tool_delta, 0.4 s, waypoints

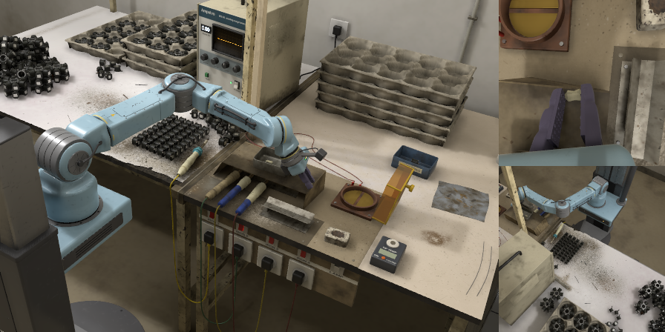R 233 940 1294, 57 81 -15, -26 0 -97, 20. Camera 1023, 3 57 82, 100 -6 0

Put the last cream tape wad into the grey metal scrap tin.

R512493462500499500480
